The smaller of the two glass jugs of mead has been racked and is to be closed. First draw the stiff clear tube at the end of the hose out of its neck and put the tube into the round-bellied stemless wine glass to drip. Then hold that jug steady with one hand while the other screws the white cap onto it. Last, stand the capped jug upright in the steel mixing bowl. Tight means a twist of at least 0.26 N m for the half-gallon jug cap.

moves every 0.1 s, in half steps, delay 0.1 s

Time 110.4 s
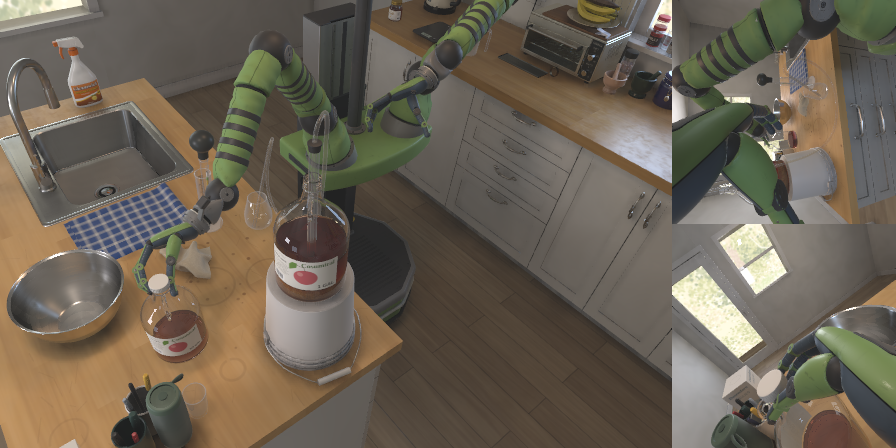C543 R413715426501546411400500499034t513514648i524562644m506566644e463639551 L548692548490564424599500487118t515535637i523380638m506380638e634632660

Rt508534498i495472487
hold
hold
R500490506
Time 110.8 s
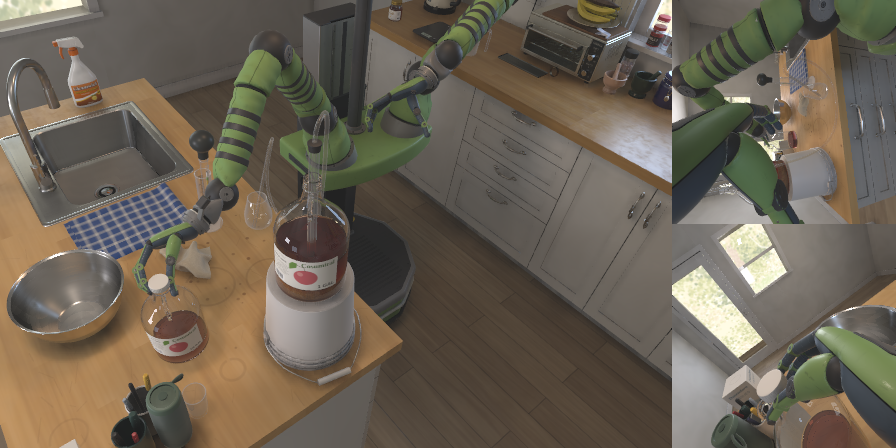C543 R413715425501546411400500499035t514514648i525562644m506566644e463639551 L548692548490564424599500487118t515535637i523380638m506380638e634632660

hold
hold
Rt508535499
hold
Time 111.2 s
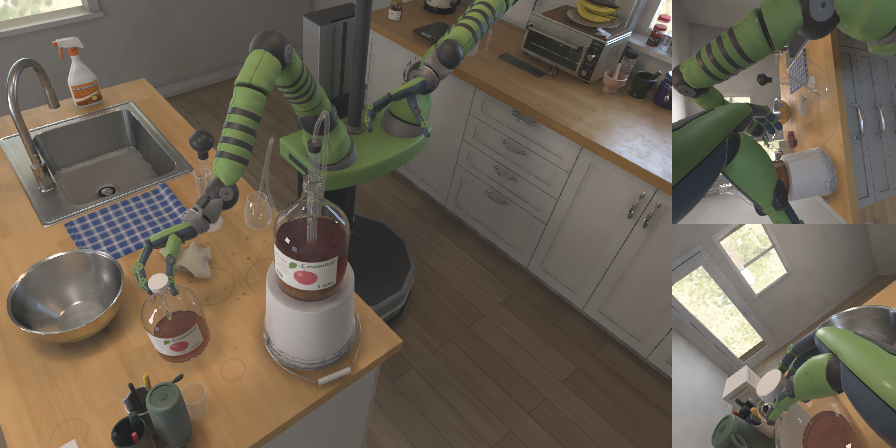C543 R413715426501546411400500499035t514513647i525562644m506565644e463639552 L548692548490564424599500487118t515535637i523380638m506380638e634632660

hold
hold
R498472507498504501500
R497452508498506501500
